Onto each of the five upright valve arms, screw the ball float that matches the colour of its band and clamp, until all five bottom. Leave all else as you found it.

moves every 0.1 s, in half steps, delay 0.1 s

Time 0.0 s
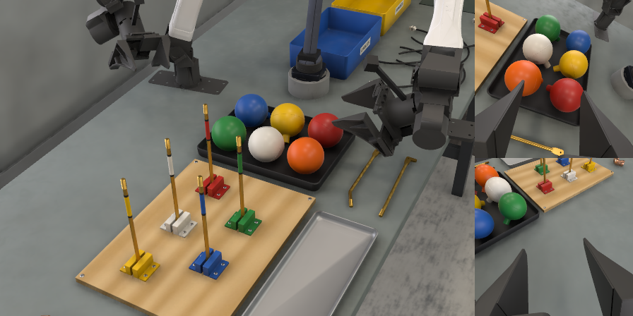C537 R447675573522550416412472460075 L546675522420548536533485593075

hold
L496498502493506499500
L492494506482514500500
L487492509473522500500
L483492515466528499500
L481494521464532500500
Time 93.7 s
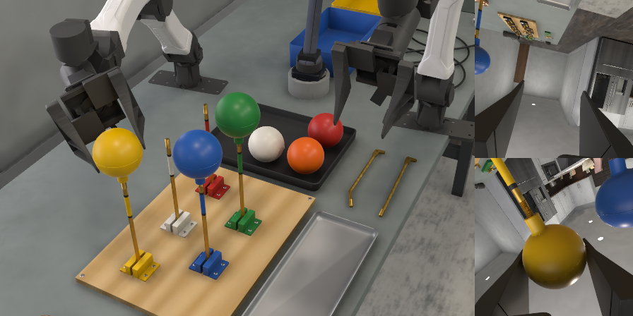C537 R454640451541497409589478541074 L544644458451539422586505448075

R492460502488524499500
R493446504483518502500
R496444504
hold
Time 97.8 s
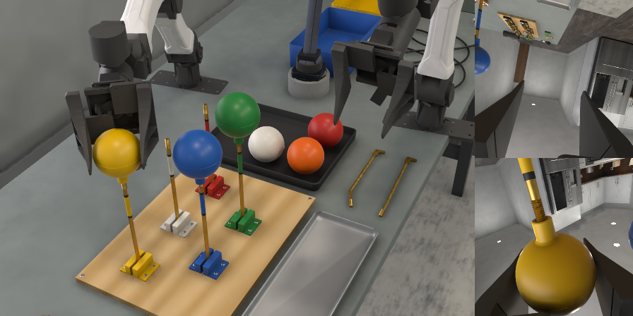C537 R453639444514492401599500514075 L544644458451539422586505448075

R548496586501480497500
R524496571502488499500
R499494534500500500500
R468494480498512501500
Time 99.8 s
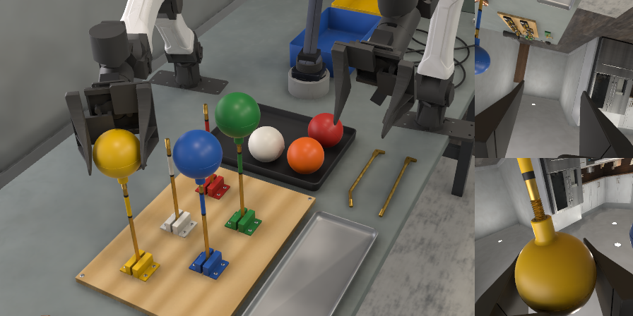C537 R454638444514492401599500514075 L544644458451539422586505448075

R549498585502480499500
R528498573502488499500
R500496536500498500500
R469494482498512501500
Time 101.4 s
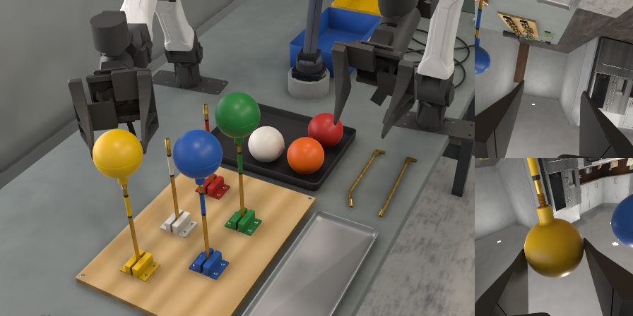C537 R452639453515493401599500515075 L544644458451539422586505448075

R465496426496516502500
R495496469498504501500
R529500517499492498500
R548502556501482497500
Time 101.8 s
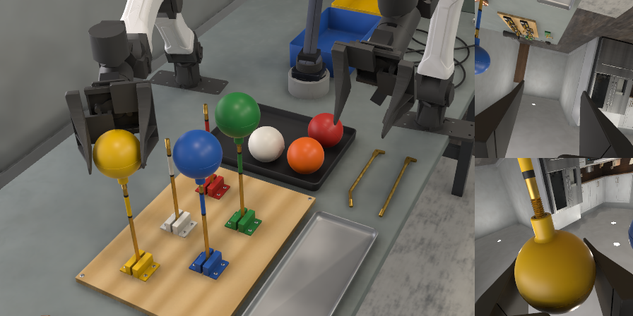C537 R453638444514492401599500514075 L544644458451539422586505448075

R547502584502480499500
R526500570502488499500
R502498535502500499500
R470496484500512500500
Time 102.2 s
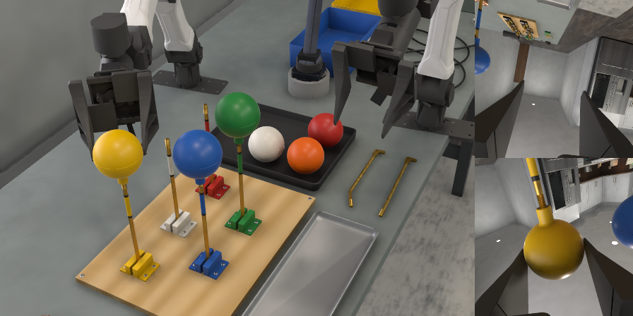C537 R454639454516492402599500516075 L544644458451539422586505448075

R444494447499522503500
R451494426
R466494428496516502500
R495494471497504499500
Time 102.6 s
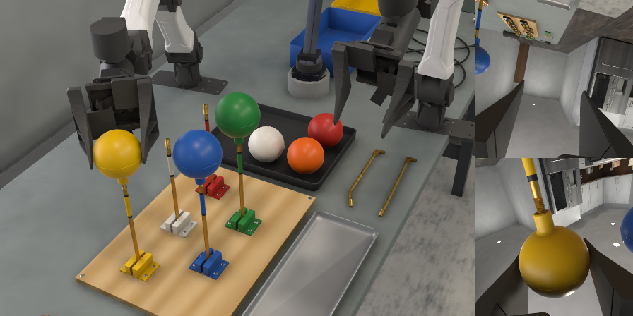C537 R453639446513493401599500513075 L544644458451539422586505448075

R527496518499492498500
R548500559501482497500
R548500586502480499500
R525500572502488499500
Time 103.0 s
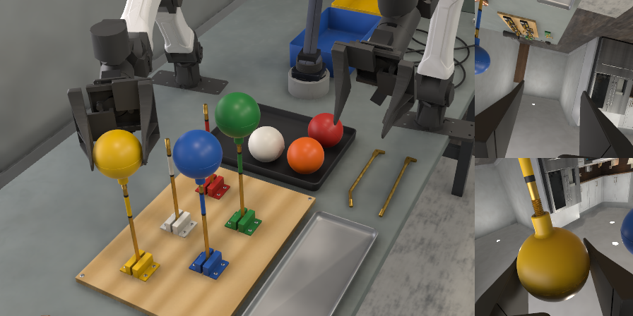C537 R454639449516491402599500516075 L544644458451539422586505448075

R500498536500500500500
R469500482500512500500
R442500446498522501500
R446498433
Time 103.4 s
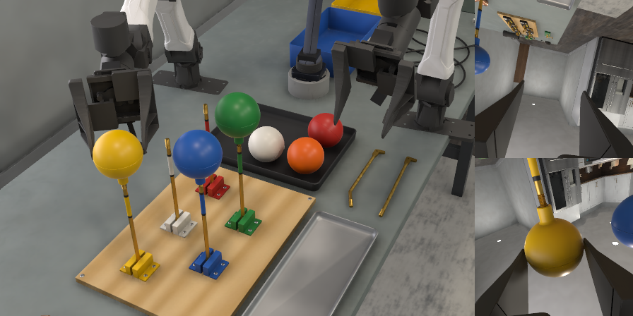C537 R452639453514493401599500514075 L544644458451539422586505448075

R453498443
hold
R451498482
hold
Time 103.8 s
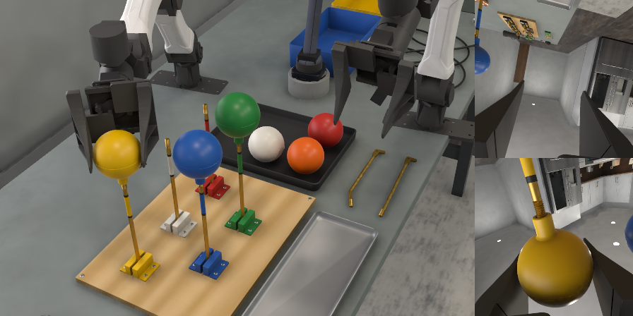C537 R452639446514492401599500514075 L544644458451539422586505448075

hold
hold
R489498501500504500500
R524500517500492500500
R545502549502482499500
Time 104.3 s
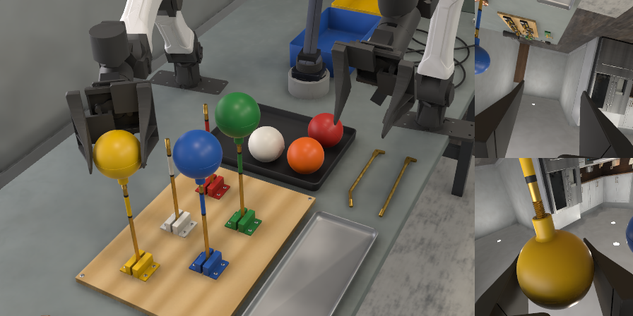C537 R453639445514492401599500514075 L544644458451539422586505448075

R547502579501480497500
R521500572502490499500
R494500537502502499500
R464498482500514500500
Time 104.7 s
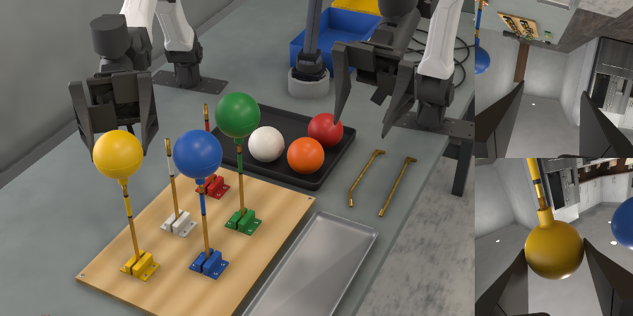C537 R454640454516492402599500517075 L544644458451539422586505448075

R438496444498524501500
R449494421
R460492424496518502500
R489496470498506501500
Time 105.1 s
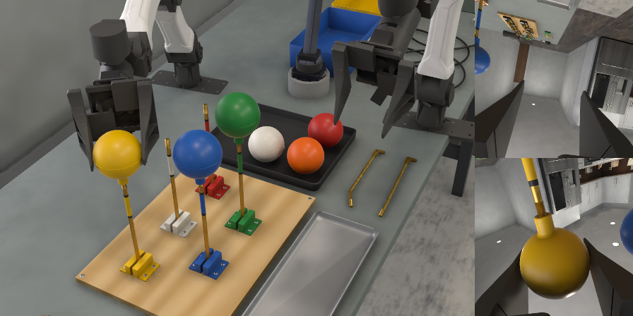C537 R453640446514492401599500514075 L544644458451539422586505448075

R522496518499492498500
R542500557499484498500
R547502584502480499500
R521498572502490499500
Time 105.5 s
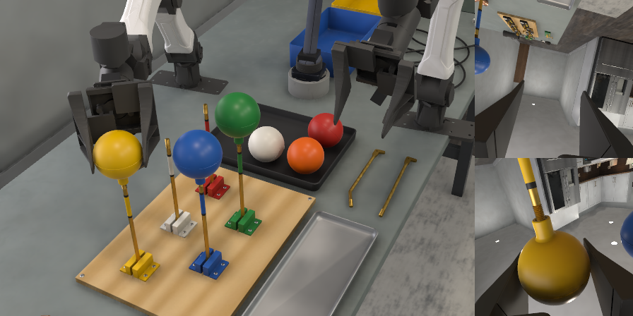C537 R454640448517491402599500517075 L544644458451539422586505448075

R496498536502502499500
R467498483500514500500
R442496446499524503500
R451496424
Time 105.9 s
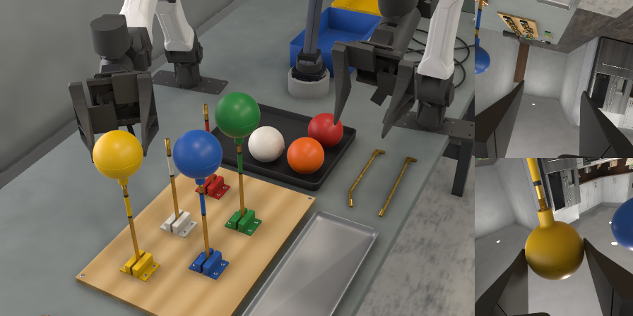C537 R452640453515493401599500515075 L544644458451539422586505448075

R462496425496518502500
R495496467497504499500
R528496515499492498500
R548500556501482497500
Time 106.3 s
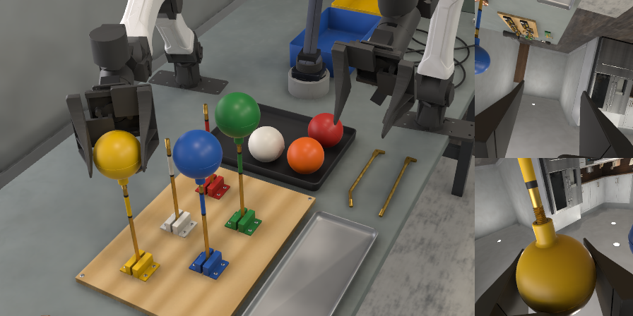C537 R453640444514492401599500514075 L544644458451539422586505448075

R547504584502480499500
R524502571502488499500
R498500537502500499500
R467498483500514500500
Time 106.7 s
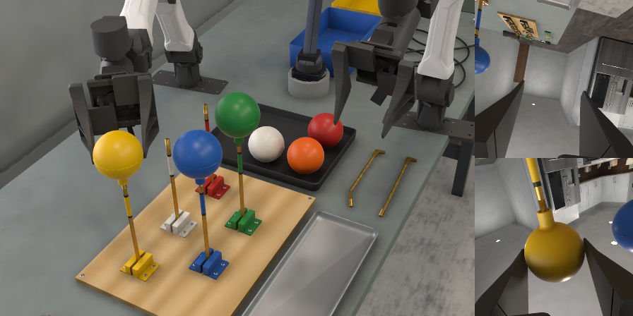C537 R454640454516492402599500516075 L544644458451539422586505448075

R441498445499524503500
R450494422
R460492426496516502500
R493494468497504499500
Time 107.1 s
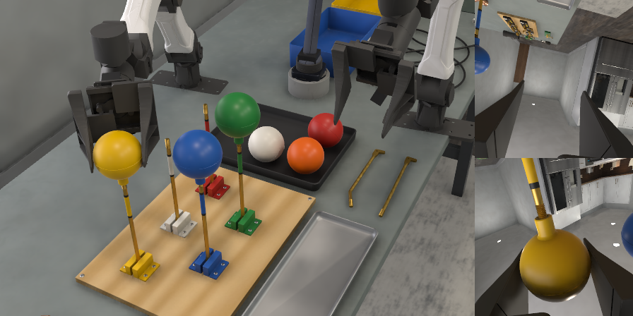C537 R453640446513492401599501513075 L544644458451539422586505448075

R525496514499492498500
R547498557501482497500
R548500586501480497500
R522498574502490499500
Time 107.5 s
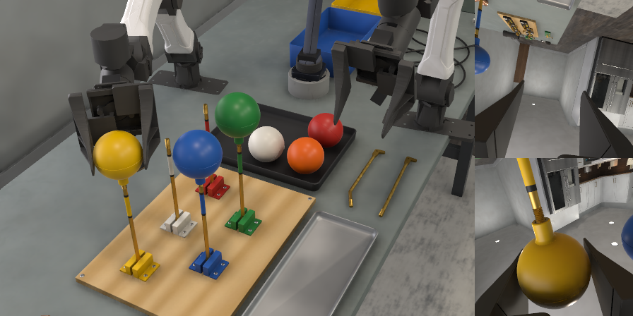C537 R455640448516492402599500516075 L544644458451539422586505448075

R495498538502500499500
R463494485500514500500
R435492447498522501500
R446490424496520502500
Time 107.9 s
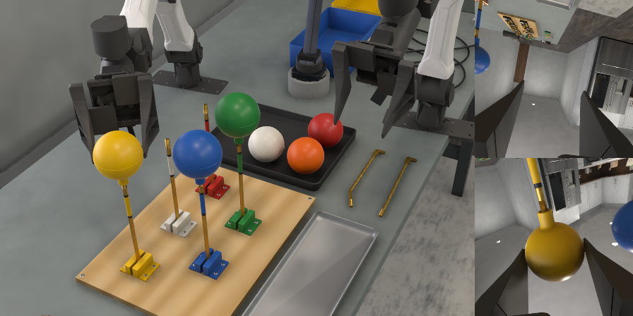C537 R452641453515493401599500515075 L544644458451539422586505448075

R459490427496518502500
R489494470497506499500
R522496518497492499500
R543496559499484498500
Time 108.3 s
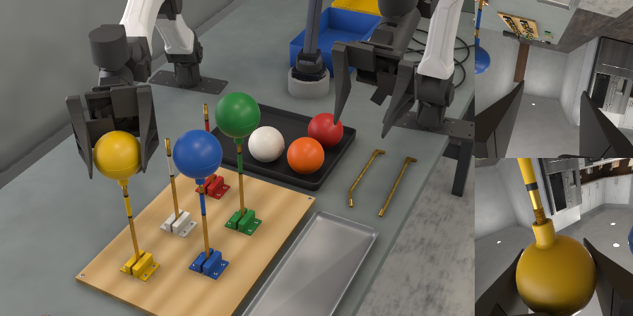C537 R453640444514492401599500514075 L544644458451539422586505448075

R548496586501480497500
R521494572502490499500
R496496536500502500500
R467492483498514501500
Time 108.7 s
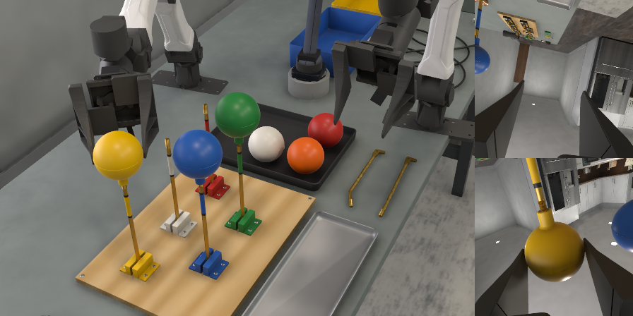C537 R454640454517492402599500517075 L544644458451539422586505448075

R441490445496524502500
R448488423496522502500
R460488426496518502500
R492490471498504501500
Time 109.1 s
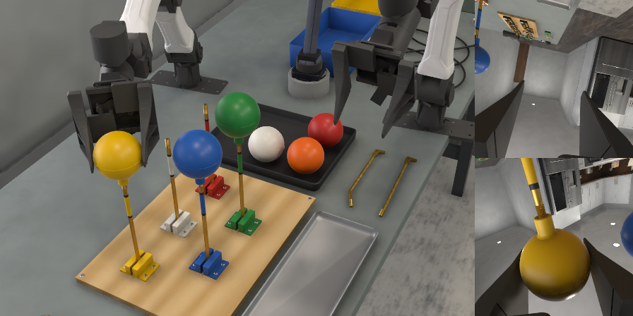C537 R453641446514493401599500514075 L544644458451539422586505448075

R526490516497492499500
R547492557497482499500
R546494587499480498500
R521494572500490500500
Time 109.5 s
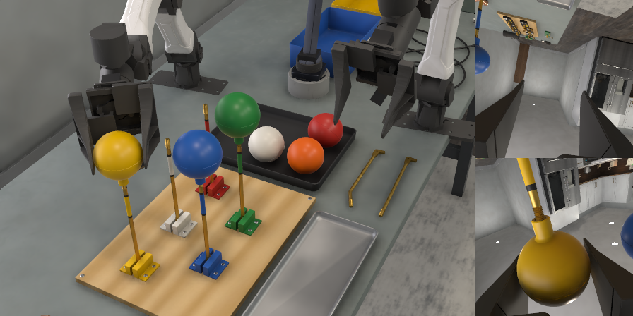C537 R455640448517492402599500517075 L544644458451539422586505448075

R496494536500502500500
R464494482498514501500
R438492444496524502500
R447492421496522502500
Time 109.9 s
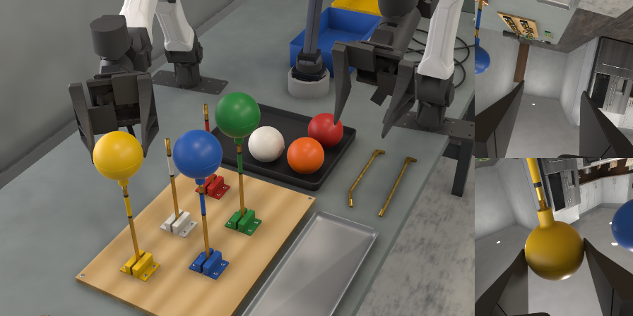C537 R452641453515493401599500515075 L544644458451539422586505448075

R459490427496518502500
R488492472498506501500
R521492519497492499500
R541494560499484498500
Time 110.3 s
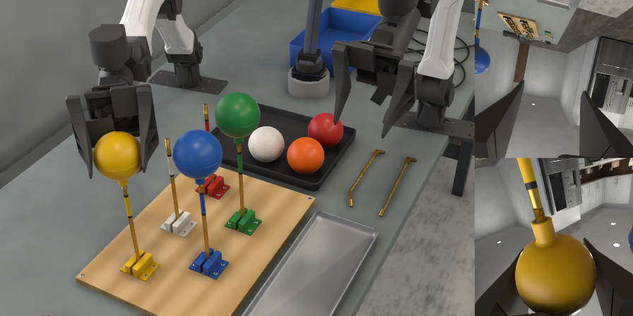C537 R453640444514493401599500514075 L544644458451539422586505448075

R544494588499480498500
R517494574502490499500
R494496537500502500500
R463494480498516501500
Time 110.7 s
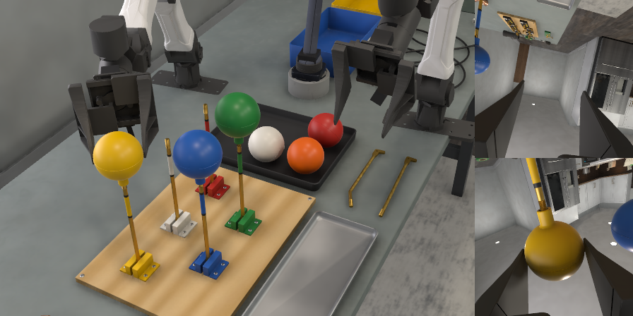C537 R454640454517493402599500517075 L544644458451539422586505448075

R437492442496526502500
R446490420
R457488423495518503500
R488490468496506502500
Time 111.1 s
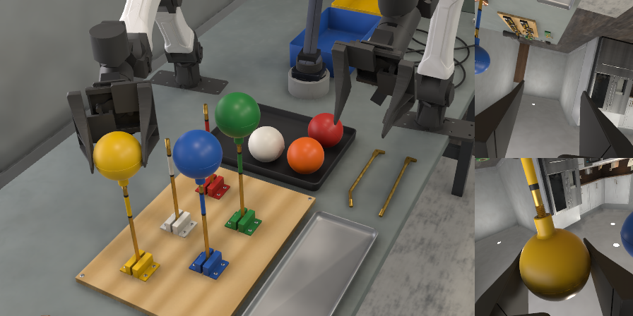C537 R453641446514493401599500514075 L544644458451539422586505448075

R522492516497492499500
R541494560499484498500
R547496588499480498500
R520494575500492500500
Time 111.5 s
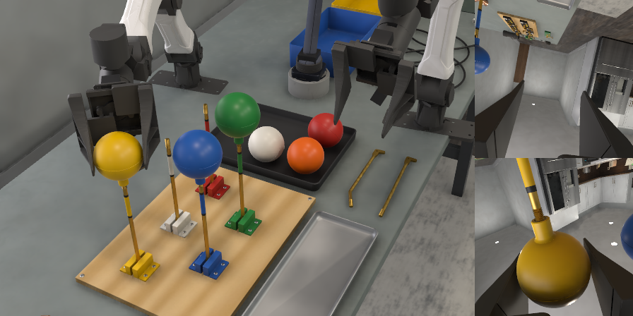C537 R455640448517492402599500517075 L544644458451539422586505448075

R497496538500502500500
R470494484498514501500
R444494447496524502500
R450492436496522502500
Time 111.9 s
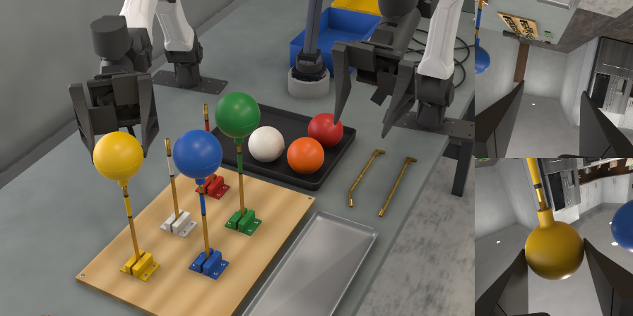C537 R453641453515493401599500515075 L544644458451539422586505448075

R456490444
R455492469
hold
hold
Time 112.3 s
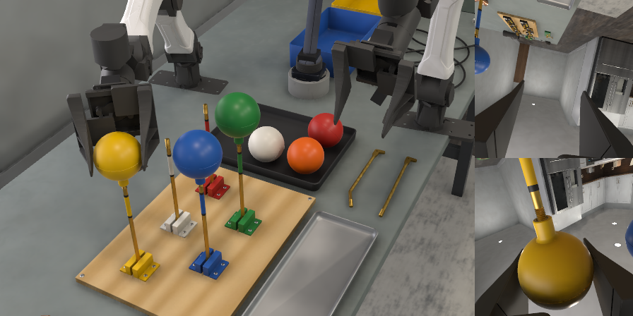C537 R452641445513493401599500513075 L544644458451539422586505448075

hold
R494494501498502501500
R529496512498490501500
R548498547500480500500
R546498578500480500500
R523496571502490499500
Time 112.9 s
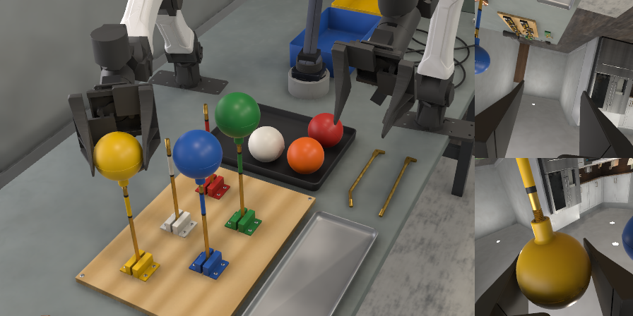C537 R455640447516492402599500516075 L544644458451539422586505448075

R496496536500500500500
R464494482498512501500
R439494446499522503500
R448492423496520502500
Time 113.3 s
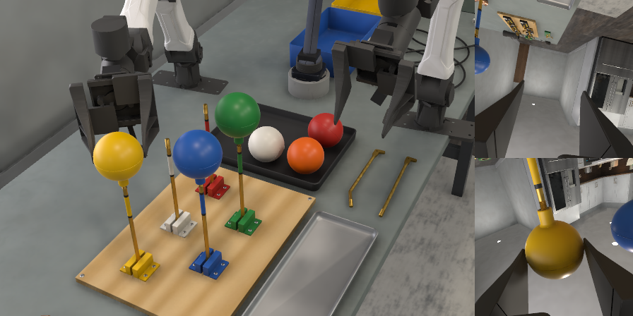C537 R452641454515493401599500515075 L544644458451539422586505448075

R460490426496518502500
R491492469496506502500
R523494515497492499500
R545496558499482498500
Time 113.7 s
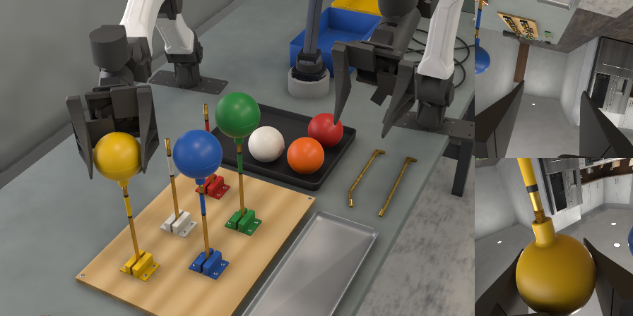C537 R453641444514493401599500514075 L544644458451539422586505448075

R549498585502480499500
R523498571502490499500
R498498537500502500500
R469496482498514501500
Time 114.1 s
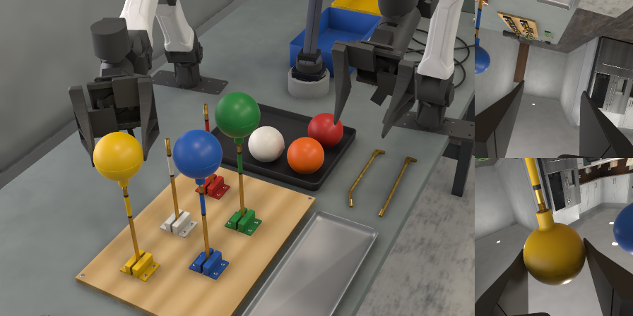C537 R454641453516492402599500516075 L544644458451539422586505448075

R443496446497522504500
R450494422496520502500
R463494427496516502500
R495496467498504501500
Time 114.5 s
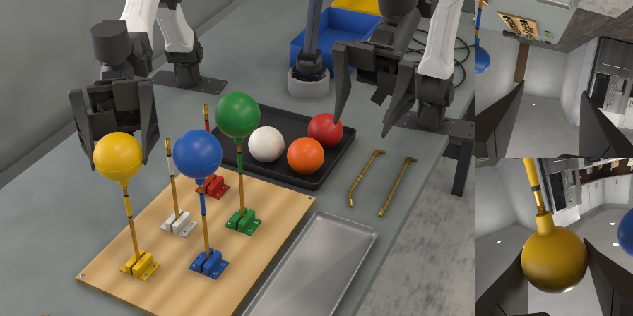C537 R453641448514493401599500514075 L544644458451539422586505448075

R528498515499492498500
R547500557501482497500
R546500587502480499500
R523496576502490499500
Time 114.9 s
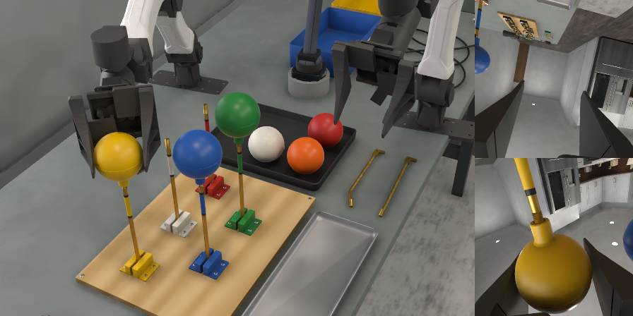C537 R455641446516491402599500516075 L544644458451539422586505448075

R497498538500500500500
R466496481498514501500
R441494440499522503500
R451494417
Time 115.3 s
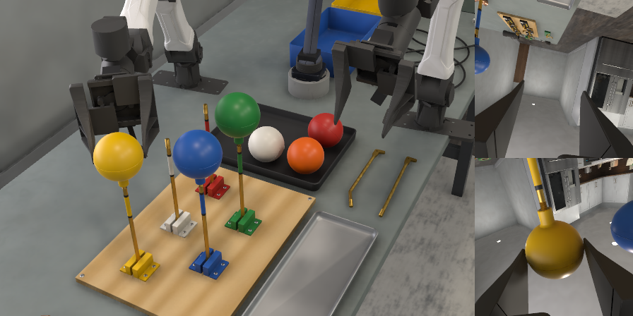C537 R453641454515492401599500515075 L544644458451539422586505448075

R463492422496516502500
R493494468497504499500
R526494516497492499500
R547498557499484498500
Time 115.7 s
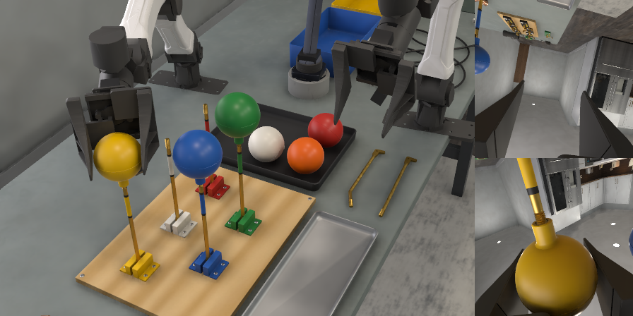C537 R453641443514493401599500514075 L544644458451539422586505448075

R546502587501480497500
R522500574502490499500
R497500539502500499500
R468498489501514502500
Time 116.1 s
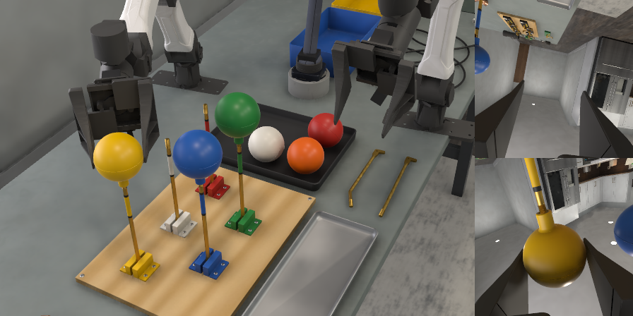C537 R454641452517491402599500517075 L544644458451539422586505448075

R440496452501524502500
R451494429
R463492427496516502500
R494496465496504500500
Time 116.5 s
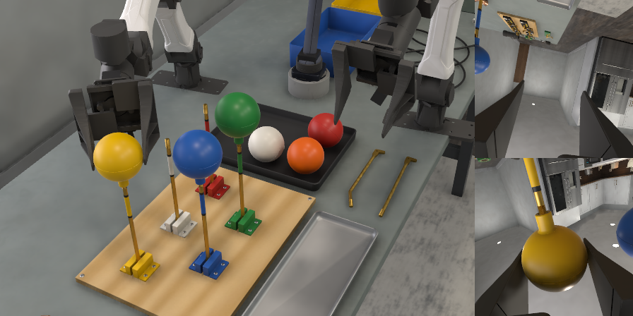C537 R453641448514493401599500514075 L544644458451539422586505448075

R525502514499492498500
R547506557501482497500
R547508584504480498500
R522502574504490498500
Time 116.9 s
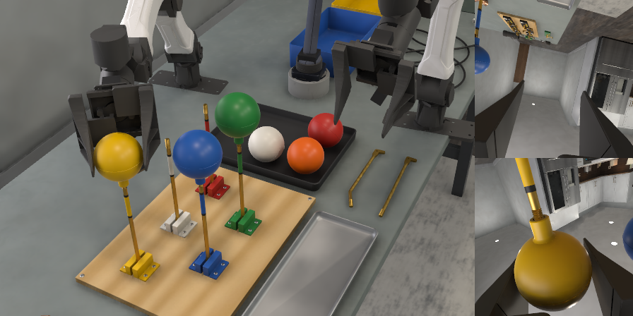C537 R455641446517491402599501517075 L544644458451539422586505448075

R496496540504502498500
R463494489502514499500
R439492455500524500500
R445488440
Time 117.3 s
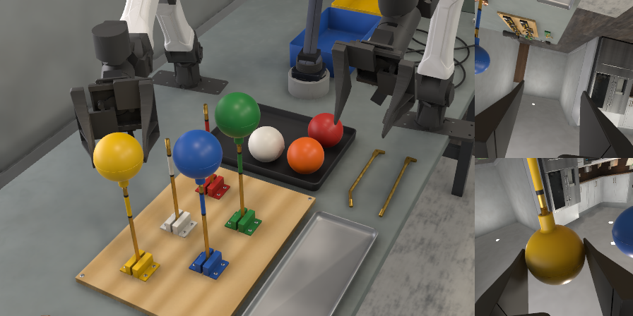C537 R453642453515492401599501515075 L544644458451539422586505448075

R452488444496520500500
R452494462
hold
hold
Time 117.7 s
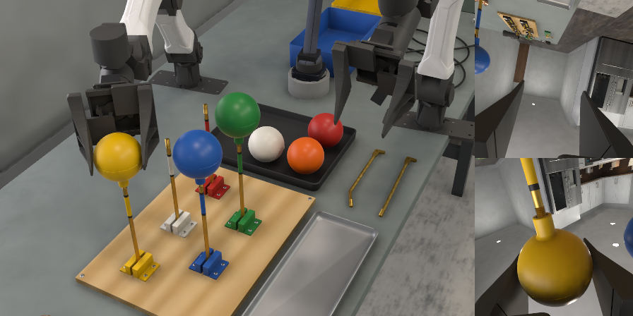C537 R453641445514492401599501514075 L544644458451539422586505448075

hold
R478500496498508501500
R503500501498500501500
R527500504500492500500
R547502512500486500500
R546500533499484498500
